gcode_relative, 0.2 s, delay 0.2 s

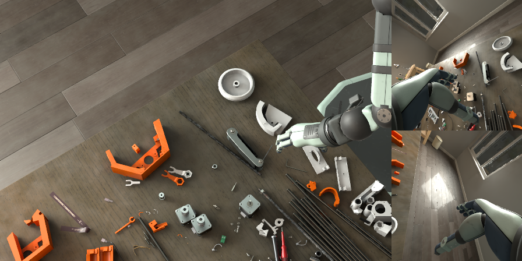R 557 75 373, 0 0 -100, 100 0 0, 81, tips 13 -10 103, 18 89 104, 3 90 105, -11 90 102. L 316 465 268, 0 0 -100, -100 0 0, 81, tips 13 10 103, 18 -89 104, 3 -89 105, -11 -90 102. Camera 364 1109 1652, 13 -41 -90, -98 -21 -5

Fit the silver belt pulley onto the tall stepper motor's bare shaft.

T1 G91 G1 X-0.2 Y-0.1 Z-7.8
T2 G91 G1 X-1.1 Y0.4 Z-7.8
